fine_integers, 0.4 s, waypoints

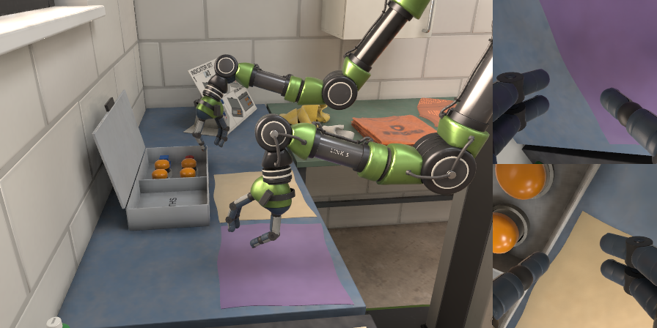R 662 -298 119, 0 0 -100, -80 -60 0, 40, tips 0 -29 146, 12 28 147, -12 28 147. L 590 163 85, 49 -11 -87, -71 53 -47, 40, tips 0 29 145, 12 -28 147, -12 -28 147. Base. Camera 645 933 594, -7 -91 -41, -100 8 -1
66155,-29812,11905,28061,-14117,-65,3962,0,-2892,14580,1151,2781,14661,-1152,2780,14663,59048,16312,8462,-12756,23851,-4696,3981,0,2903,14544,1151,-2803,14664,-1152,-2773,14667,0,0,0

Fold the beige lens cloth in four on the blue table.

65545,-29395,11334,29381,-11261,-37,3979,0,-2867,14574,1151,2764,14654,-1151,2792,14656,60576,11876,7964,-17791,19973,-6680,4016,0,2929,14549,1152,-2846,14699,-1151,-2759,14701,-18,9,0
